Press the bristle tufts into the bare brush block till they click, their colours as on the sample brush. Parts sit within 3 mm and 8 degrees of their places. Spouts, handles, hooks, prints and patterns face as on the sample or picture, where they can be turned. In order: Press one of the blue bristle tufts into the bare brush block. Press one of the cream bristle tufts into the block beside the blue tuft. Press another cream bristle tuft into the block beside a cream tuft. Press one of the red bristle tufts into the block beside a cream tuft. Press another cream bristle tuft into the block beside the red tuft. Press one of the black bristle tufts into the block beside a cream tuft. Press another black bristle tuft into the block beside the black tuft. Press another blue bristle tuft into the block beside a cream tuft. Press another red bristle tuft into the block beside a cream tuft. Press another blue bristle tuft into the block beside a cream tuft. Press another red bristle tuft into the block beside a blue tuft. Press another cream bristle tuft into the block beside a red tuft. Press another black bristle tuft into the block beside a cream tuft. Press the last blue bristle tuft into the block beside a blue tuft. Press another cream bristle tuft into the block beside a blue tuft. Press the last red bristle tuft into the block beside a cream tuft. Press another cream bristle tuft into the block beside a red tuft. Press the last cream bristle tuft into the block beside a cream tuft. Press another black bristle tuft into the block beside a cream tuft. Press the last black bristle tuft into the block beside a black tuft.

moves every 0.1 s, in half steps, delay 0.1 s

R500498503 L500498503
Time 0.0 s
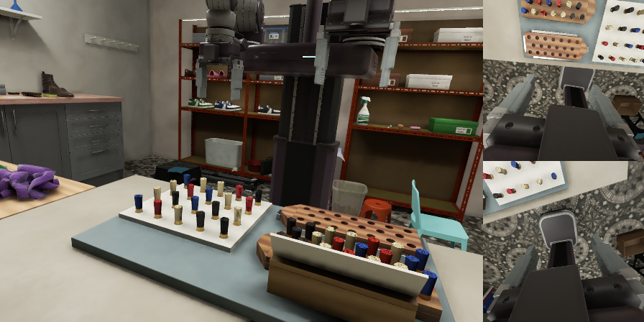C515 R485506436500600499413500550094e490383457 L548496375500600501413500550094e563381413

B502496502
B508485506
B517471512
B524460517
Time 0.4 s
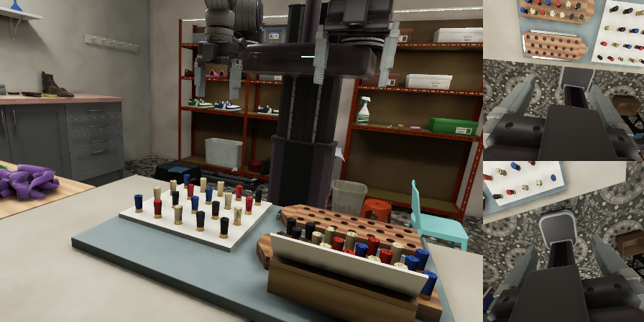C515 R483506435499600500413499549094e488383457 L546496375500600501413499549094e561381413

B528453520
B529451520
R502500499 B527455518
B521464515
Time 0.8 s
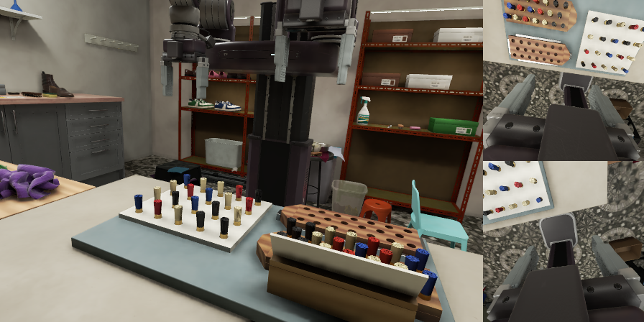C515 R462506431500600500410501544094e469383453 L528496374501600501410500544094e544381414

B513477510
hold
L512498503
hold
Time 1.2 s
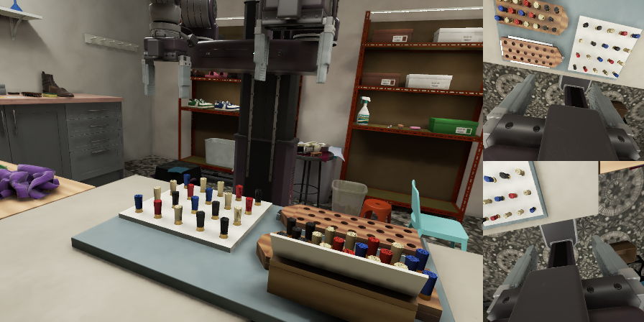C515 R454506429500600500409500542094e459382450 L522496374501600501409500542094e535381413

hold
hold
hold
hold
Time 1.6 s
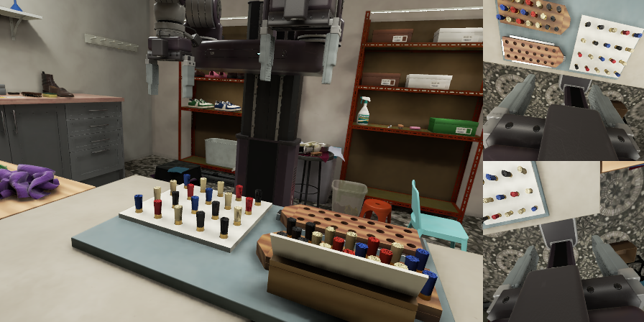C515 R456506429500600500409500542094e459383450 L523496374500600501409500542094e535381413

hold
hold
hold
R495498506 L494508505500500500460
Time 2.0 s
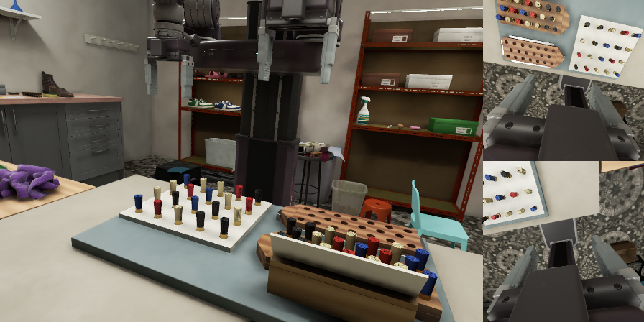C515 R456506429500600500409500542094e459383450 L523496374500600501409500542094e535381413

R487500509 L482522509500500500460
R476500518 L465544516500500500460
R463498524 L451562521500500500471
R456498532 L442578525
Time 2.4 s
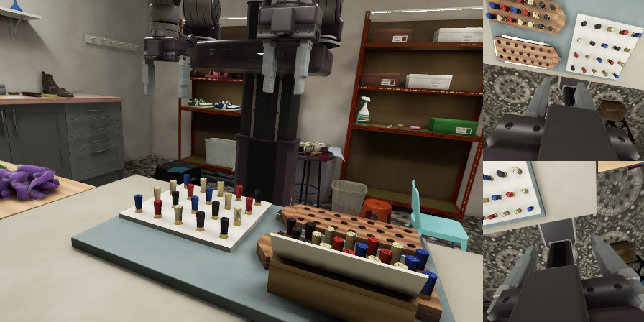C515 R452506431500600500409500542094e457383451 L518502376500600501409500542030e532384411

R453498534 L437586529498500501500
R453498534 L432588530
R455498533 L432588530
R458500534 L434588528
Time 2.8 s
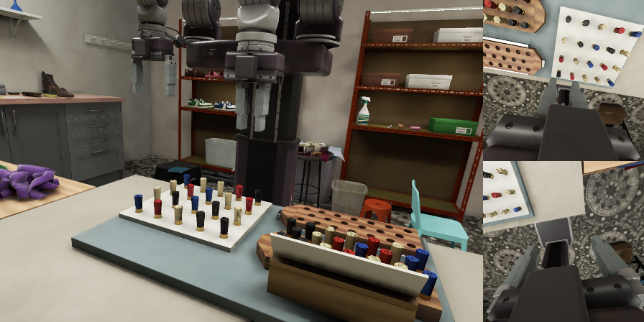C515 R442506438500600499409500542094e449382454 L505520381501600501409500541025e520397406

R461500528 L434588528
R471498521 L437582526
R482498513 L445572523
R493498508 L460552517
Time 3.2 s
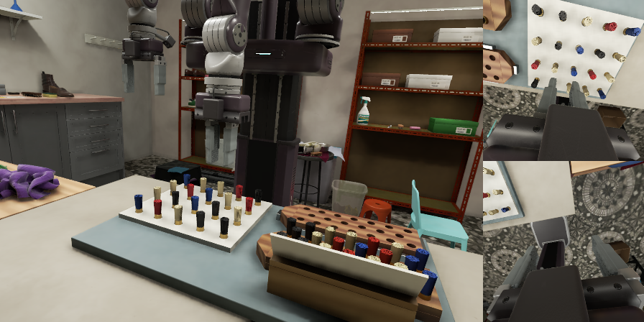C515 R435506443500600499409500542094e443381457 L492538386501600501409501542025e507413405

L474534512
L488514507
L497504502
hold
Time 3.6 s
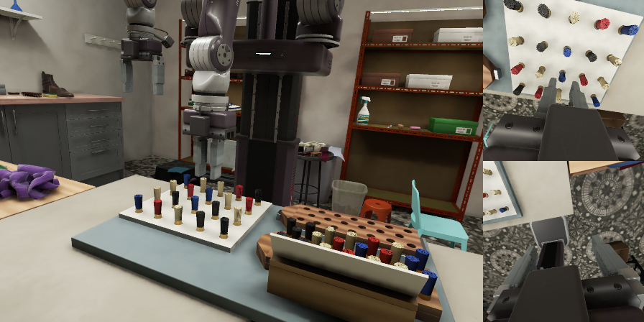C515 R434506443500600500409500542094e442381458 L487545388501600500409500542025e502421406

hold
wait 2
L502496503
R502496503
hold
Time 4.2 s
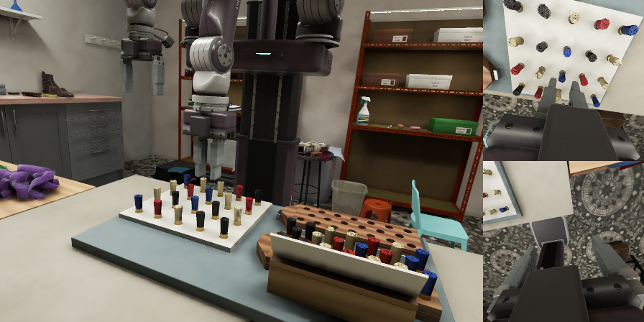C515 R434506443500600500409500542094e443381458 L487545388500600500409500542025e502421406

L503498500
hold
hold
L504514502
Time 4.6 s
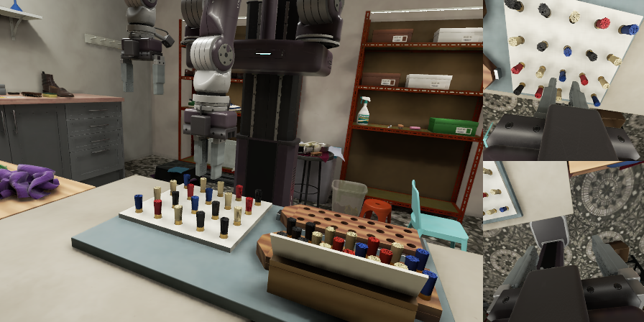C515 R434506443500600500409500542094e443381458 L487544388500600500409500542025e502421406

L504530502
L504542502
L502544499
L503540500
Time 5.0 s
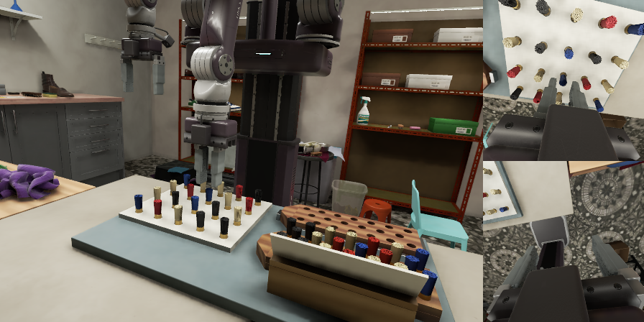C515 R434506443500600500409500542094e443381458 L488550388500600501409500542025e502426405

L501528502
L501514502
hold
hold
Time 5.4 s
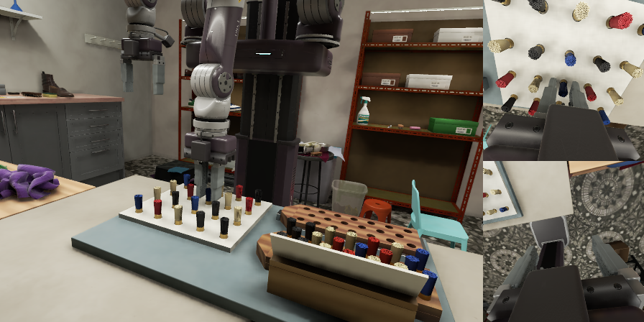C515 R434506443500600500409500542094e443381458 L488557388500600500409500542025e501432405

hold
L501498502498500501475
hold
hold
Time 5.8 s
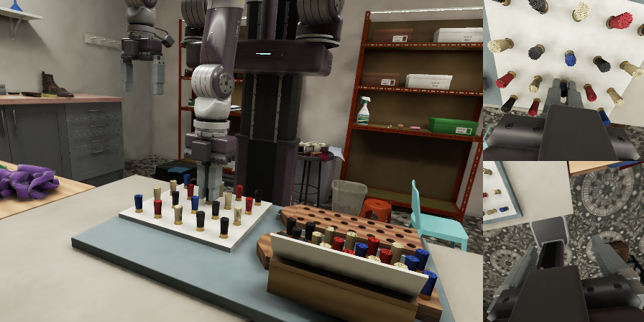C515 R434506443500600500409500542094e443381458 L488557388500600500409500542014e501432405

hold
L501488502
L501470502
L507448500
L516430495
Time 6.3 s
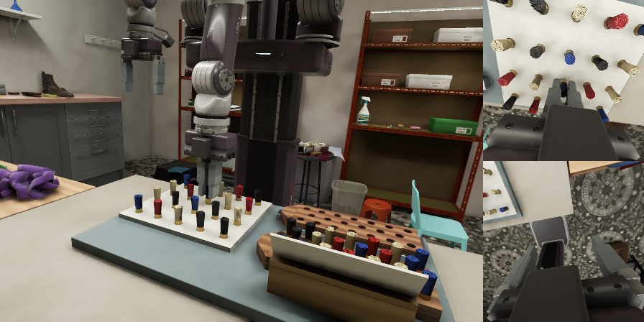C515 R434506443500600500409500542094e443381458 L488554388500600500409500542013e501429405

L535432487
L561448475
L582472467
L595488460
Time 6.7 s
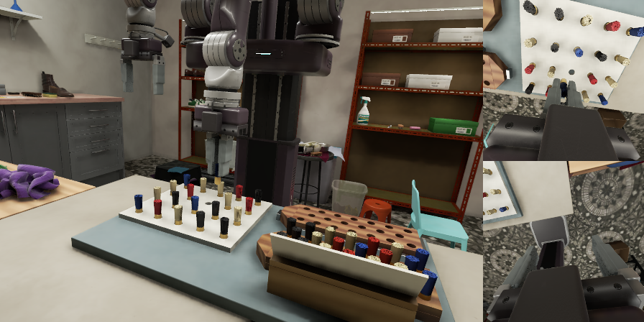C515 R434506444500600500409500542094e443381458 L494541385499600499409500542013e508417404

L598498458
L598500458
L599500460
L599498460
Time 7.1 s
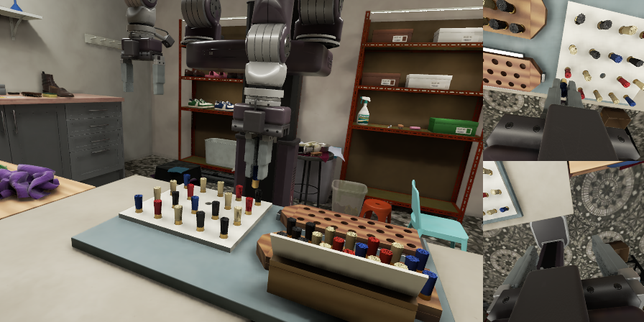C515 R435506443500600500409500542094e443381458 L513540377499600500409499542013e522415396

L599500460
L598500458
R501500502 L598500458
L598498458
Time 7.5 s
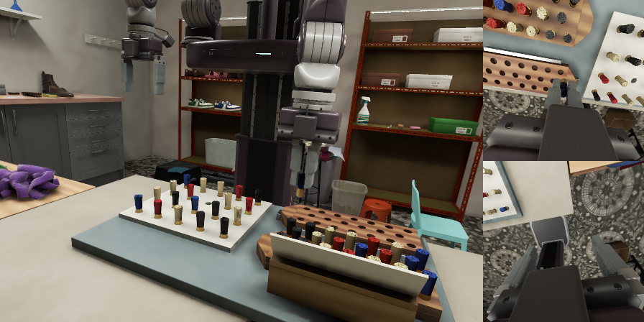C515 R435506443500600500409500542094e443381458 L533540368499600500409499542013e538416391

L598498458
L599500460
L599502460
L598502458
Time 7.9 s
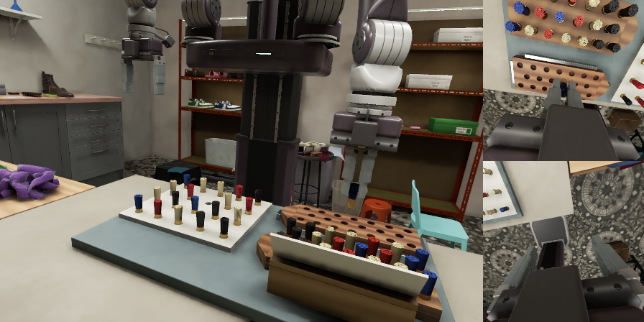C515 R435506443500600500409500542094e443381458 L553540359499600500409499541013e553418389

L587510463
L569524472
L544536483
L523540491
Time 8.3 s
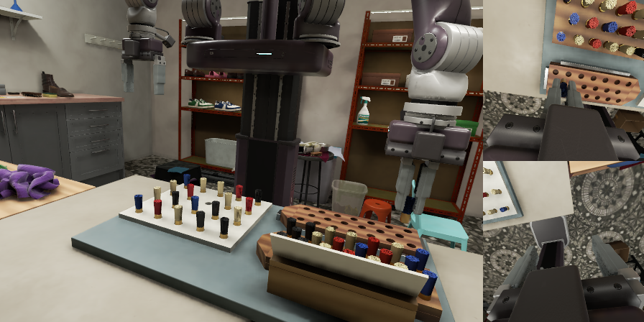C515 R435506443500600500409500542094e443381458 L571543352499600500409499542013e564425387

L508530497
L501514502499500498500
hold
hold
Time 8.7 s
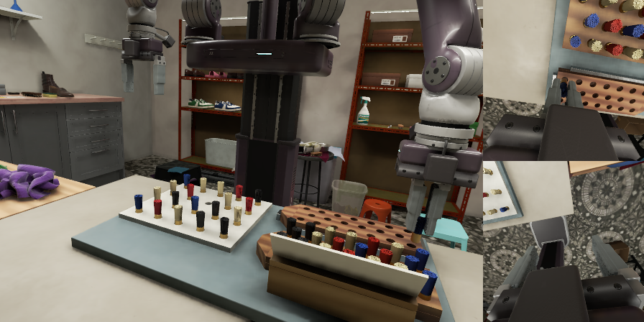C515 R435506443500600500409500542094e443381458 L574549350499600500409499541013e566431386

hold
L498500504
L498502507
L498504507
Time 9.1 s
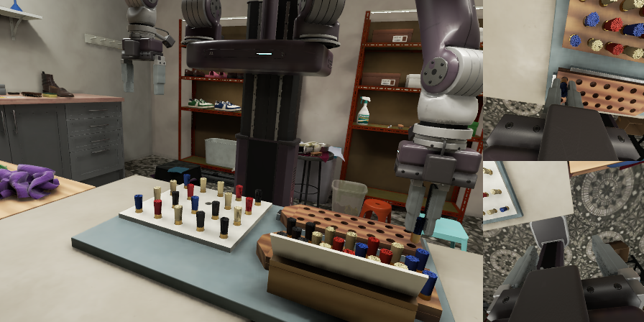C515 R435506443500600500409500542094e443381458 L574549351500600500409500542013e566431386

L499506506
L500510503
L501512502
L498518501
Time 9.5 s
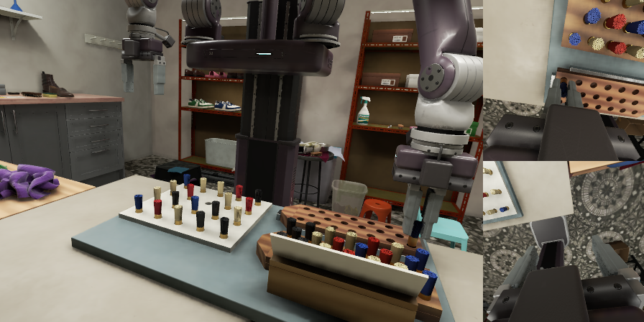C515 R435506443500600500409500542094e443381458 L574551351500600500409500541013e566433386

L500524503
L500526503
L501534504
L501536504
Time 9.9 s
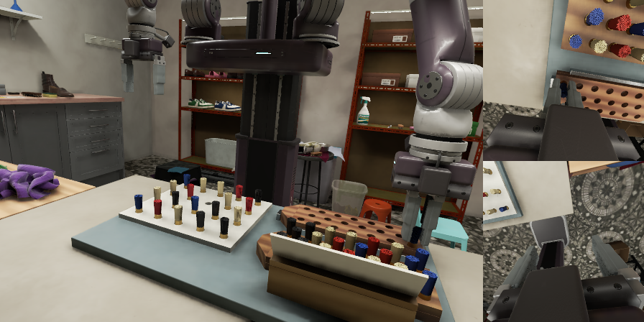C515 R434506444500600499409500542094e443381458 L573554351500600499409500541014e566436386

hold
hold
L501512504
L501502504502500499510
L501498504502500499506
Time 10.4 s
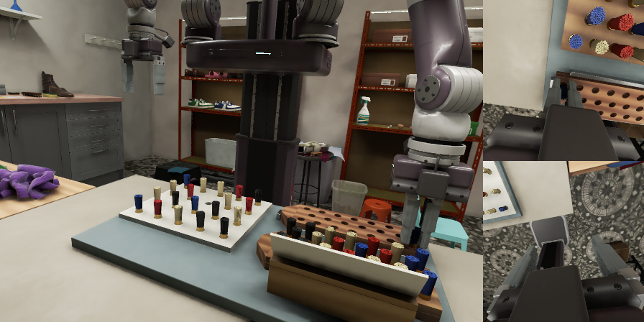C515 R434506444500600499409500542094e442381458 L573555351500600499409500541013e566437386

hold
hold
L499490506
L500470503
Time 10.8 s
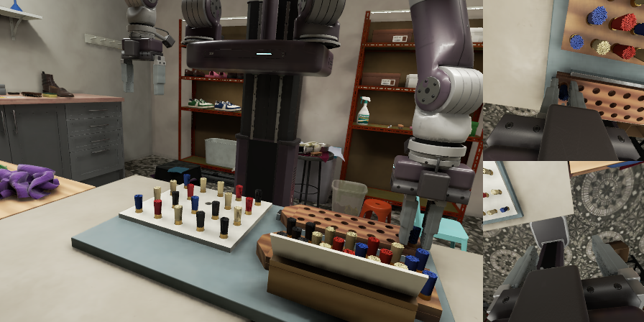C515 R435506443500600500409500542094e443381458 L574555351500600500409500541019e566437386

L497448502
L490442503
L477450509
L453468514
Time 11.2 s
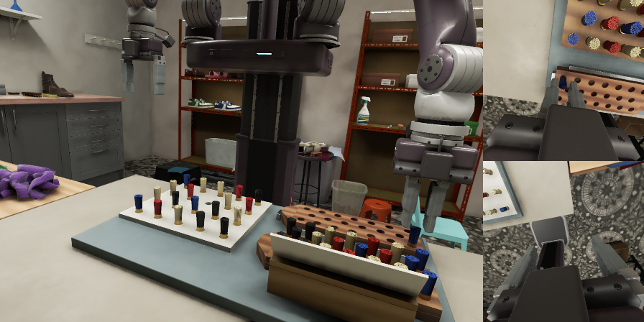C515 R435506443500600500409500542094e443381458 L573547351500600499409501541019e565429387

L430482519501500502506
L409492522
L402496525
L399498524
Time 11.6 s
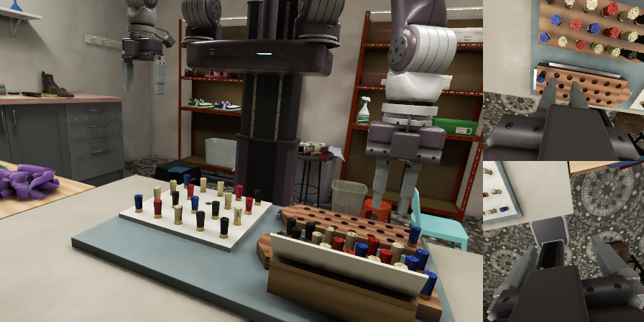C515 R435506443500600500409500542094e443381458 L560542354500600500409500541025e557423387

L400498526
L400500526
L399500524
L399498524
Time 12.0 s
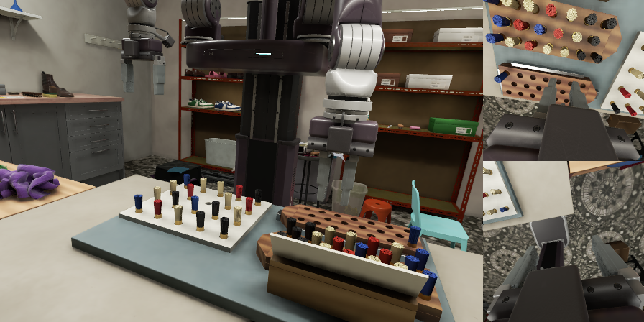C515 R435506443500600500409500542094e443381458 L539542359500600500409501541025e542421389

L399498524
L399502524501498502500
L402508525
L417518521
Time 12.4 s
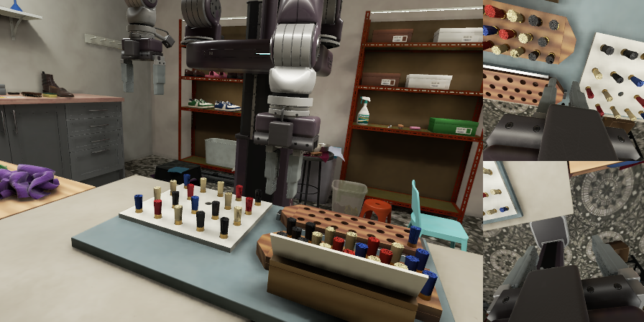C515 R435506443500600500409500542094e443381458 L518543363501600500409501541025e527421392

L435532516
L460544510
L479552505
L491548501
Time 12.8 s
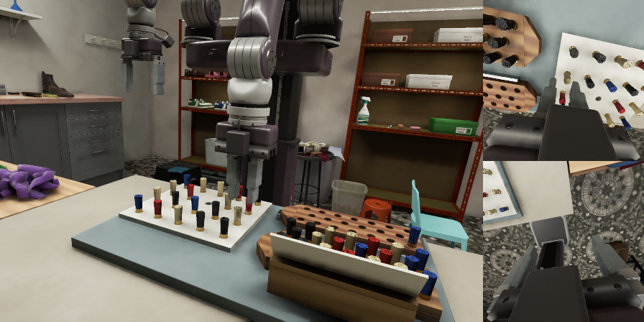C515 R434506443500600500409500542094e443381458 L505549367501600500409501541025e517428394

L498536501
L501518502498500501500
hold
hold
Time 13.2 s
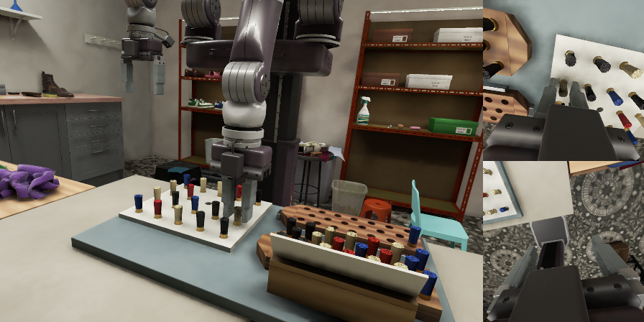C515 R435506443500600500409500542094e443381458 L503557367500600500409500541025e516435394

hold
L500498500500500500475
hold
L501498502
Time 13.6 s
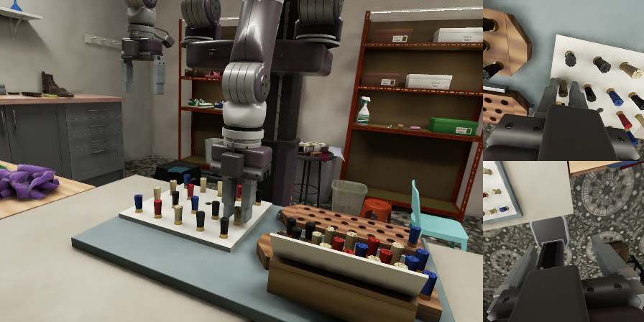C515 R435506443500600500409500542094e443381458 L503557367500600500409500541014e516435394

hold
L501496502
L501480502
L503460500
L513438501
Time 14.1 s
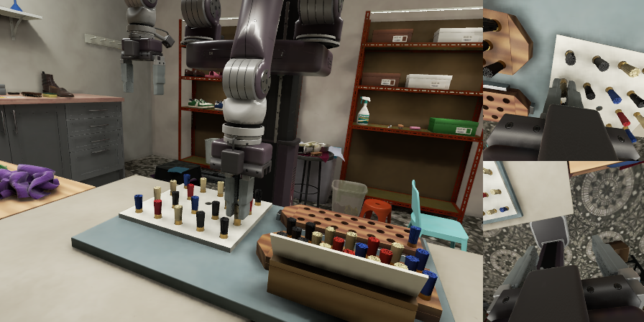C515 R435506443500600500409500542094e443381458 L503554367500600500409500541013e516434394

L526428498
L553438491
L579458487
L599480482
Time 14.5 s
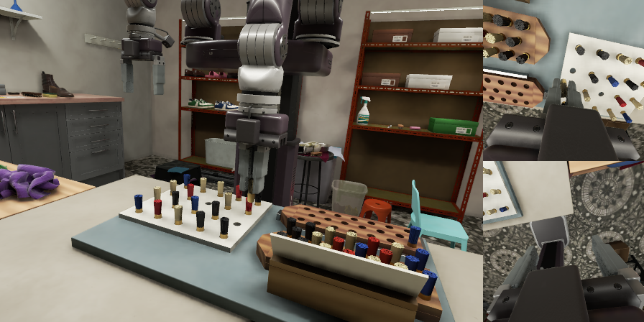C515 R434506443500600500409500542094e443381458 L511541365500600500409500541013e521422394

L608494478
L611500478
L611498478
L609498480
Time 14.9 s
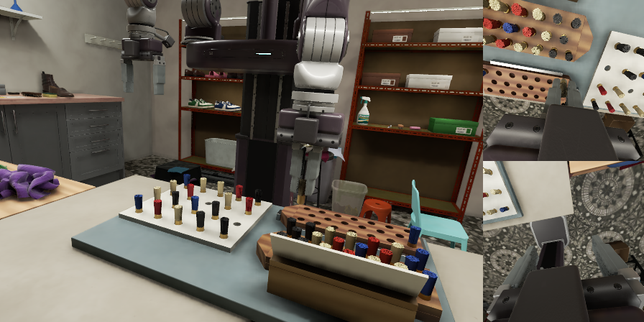C515 R435506443500600500409500542094e443381458 L532540361499600500409499541013e536419391

L609498480
L609502480
L606506479
L589520482
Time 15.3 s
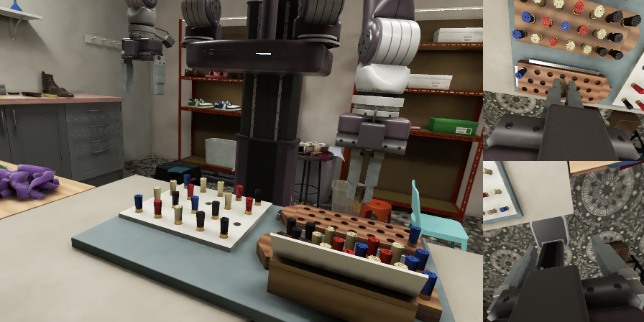C515 R435506443500600500409500542094e443381458 L555540357499600500409499541013e552420389

L565530487
L538538494
L516536498
L504522502
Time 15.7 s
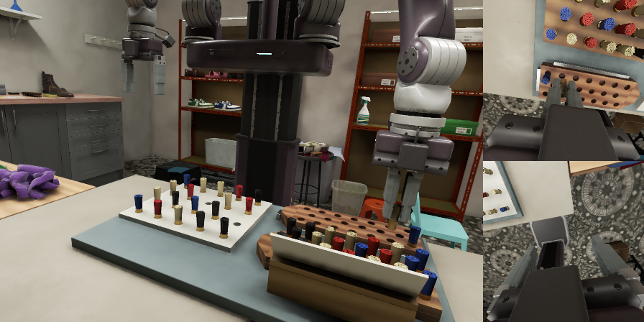C515 R435506443500600500409500542094e443381458 L566547354499600501409499541013e561427387

L500506503
hold
hold
L501504502
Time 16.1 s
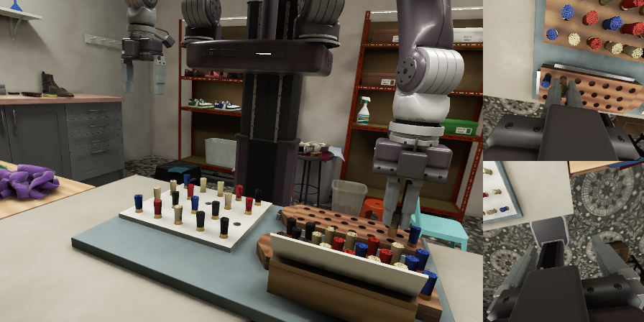C515 R435506443500600500409500542094e443381458 L567549354500600500409500541013e562429387

L500510500
L500514500
L500514500
L500518503
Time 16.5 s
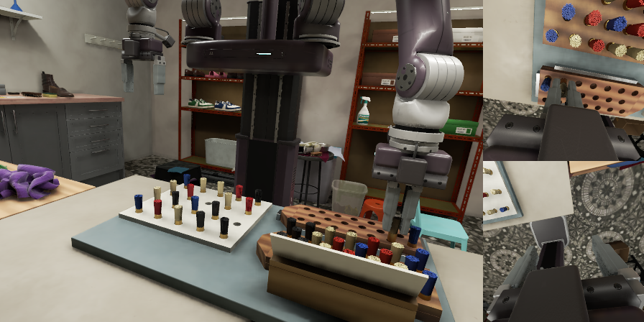C515 R435506443500600500409500542094e443381458 L567552354500600500409500541013e562432387

L500520503
L498522501
L500530503
L501532504
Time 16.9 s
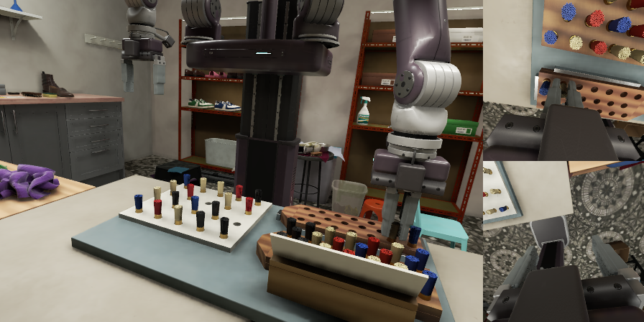C515 R434506444500600499409500542094e443381458 L567554354500600500409500541014e562434386

hold
hold
L502510506
L502502506500500500510
L501500504500500500506
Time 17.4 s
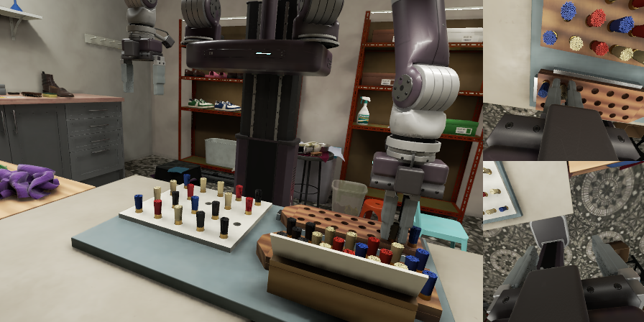C515 R434506444500600499409500542094e443381458 L567555354500600499409500541013e562436386

hold
L500496503
L501490504
L500468503
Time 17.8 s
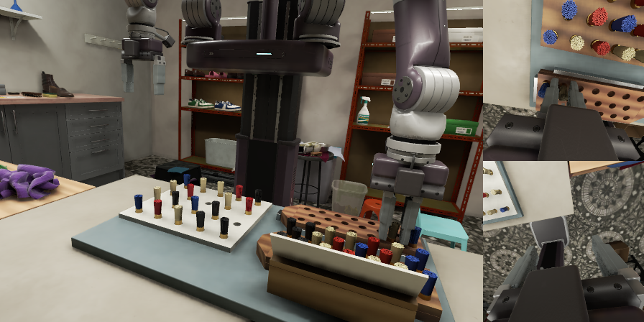C515 R435506443500600500409500542094e443381458 L567555354500600500409500541019e562435386

L498448504
L489442505
L477452512
L454468521
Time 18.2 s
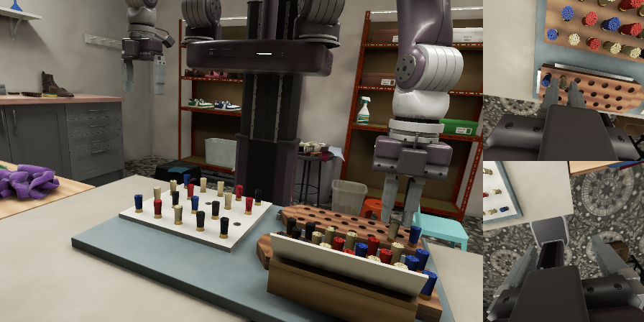C515 R435506443500600500409500542094e443381458 L566547354500600499409500541019e561427387

L432482532503500500506
L414492541
L405496543500500500500
L401498545
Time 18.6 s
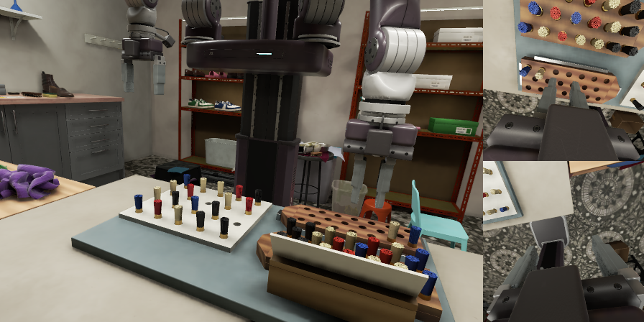C515 R435506443500600500409500542094e443381458 L553542360500600500409500541025e552421389

L401498545
L403500546
L401500545
L401500545
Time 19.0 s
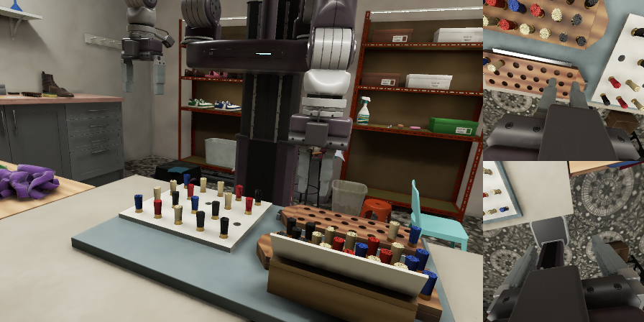C515 R435506443500600500409500542094e443381458 L533542368501600500409501541025e537418392

L401500545
L401502545
L403506544
L418518537
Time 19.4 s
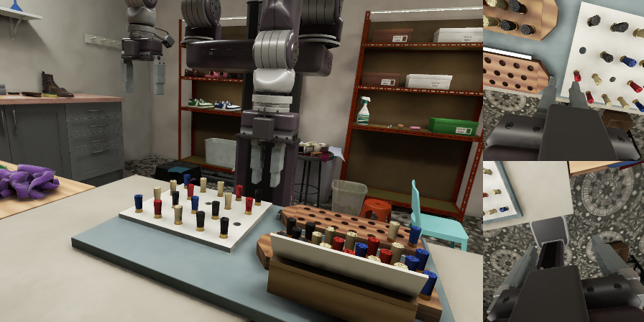C515 R435506443500600500409500542094e443381458 L513543377501600499409501541025e521418397

L435532530
L460546520
L480552510
L492548503
